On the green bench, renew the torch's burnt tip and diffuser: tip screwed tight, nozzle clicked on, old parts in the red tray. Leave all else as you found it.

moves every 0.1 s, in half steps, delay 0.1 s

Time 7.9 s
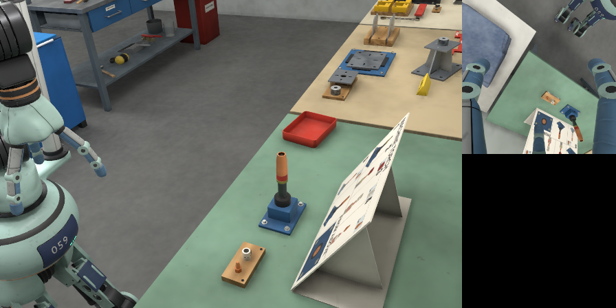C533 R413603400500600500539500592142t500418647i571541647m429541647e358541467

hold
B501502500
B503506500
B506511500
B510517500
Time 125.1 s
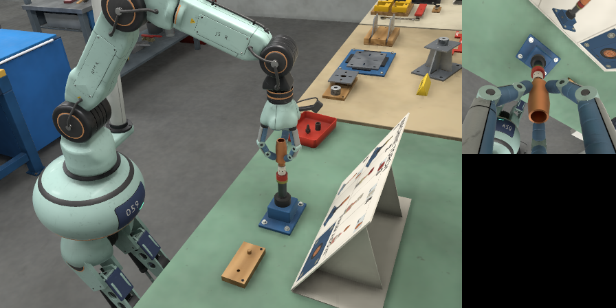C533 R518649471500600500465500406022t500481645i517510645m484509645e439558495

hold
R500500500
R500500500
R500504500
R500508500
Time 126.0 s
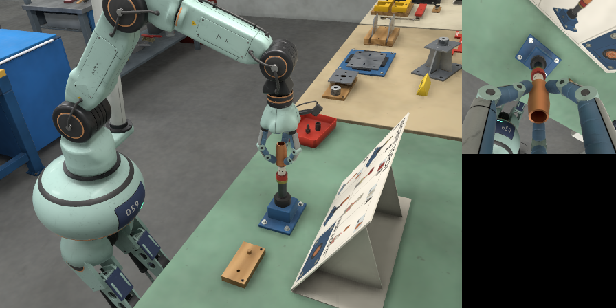C533 R518651471500600500465500406022t500481645i517510645m484509645e440558495

R500504500502476500500
R500504500502464500500
R500502500500460500500
R500502502500462500500
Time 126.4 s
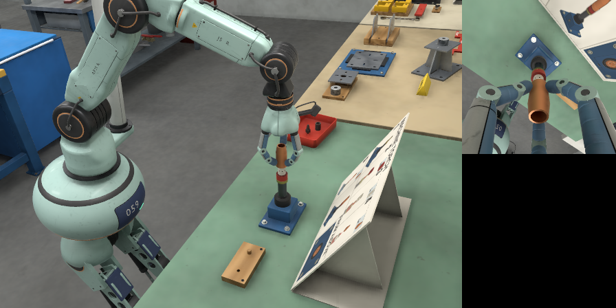C533 R518652471500600501484501401022t500481645i517510645m484509645e440559495

R500502502500462500500
R500502500500462500500
R500504500500462500500
R500504500500462500500
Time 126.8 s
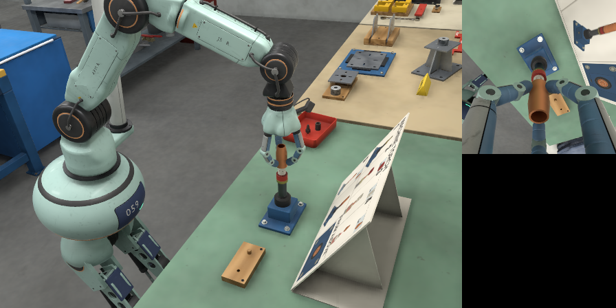C533 R518653471500600500513500401022t500481645i517510645m484509645e440559495

R500502500500462500500
R500500500500462500500
R500502500500462500500
R500504500500472500500
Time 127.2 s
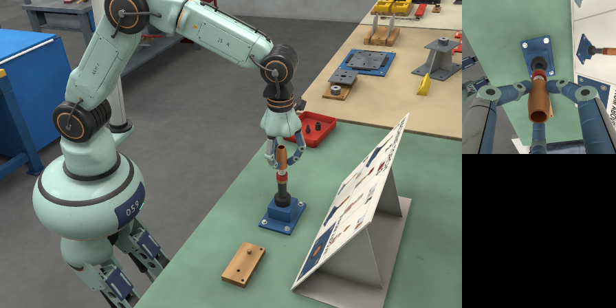C533 R518653471500600500541500409022t500481645i517510645m484509645e441559495

R502508500500486500500
R502510500
R500510500
R500510500
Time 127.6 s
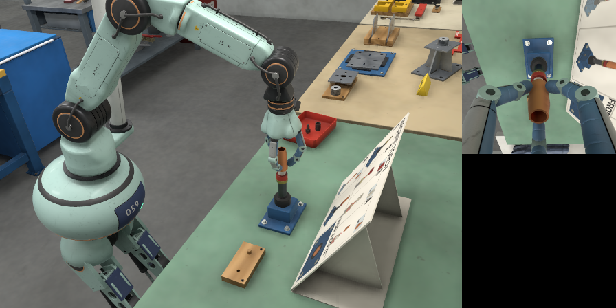C533 R518655471500600500550500414022t500481645i517510645m484509645e441560495

R500510500
R500510500
R498512500
R498512500
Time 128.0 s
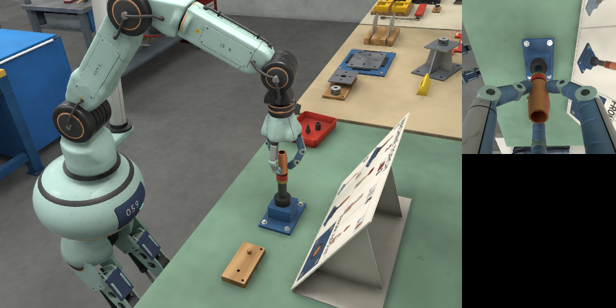C533 R518658471500600500550500413022t500481645i517509645m484509645e442560494

R500510498
R500510498
R500500500
hold
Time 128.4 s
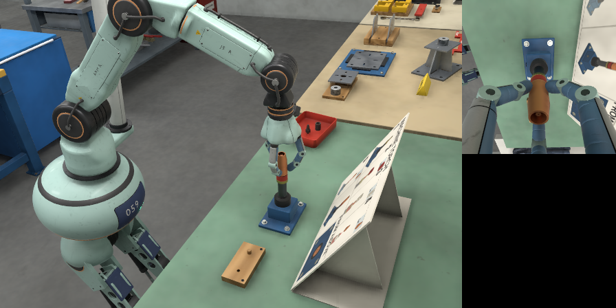C533 R518658471500600500550500413022t500481645i517509645m484509645e442560494

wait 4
Rt500509496i490493495m511492495
R500504500t500517491i480488488m520487487
R500506500t500525485i471483479m529482478
R500510500m529482478
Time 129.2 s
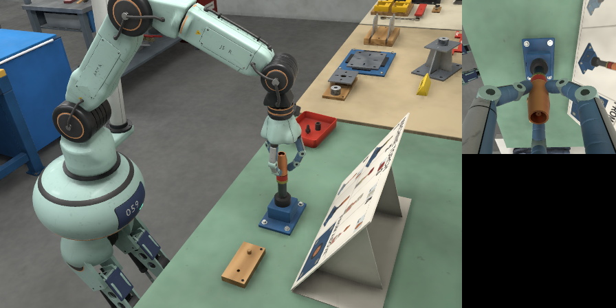C533 R518659471500600500550500413021t500481645i516509645m484509645e442560494

R500512500
R500514500
R500518500
R500522500
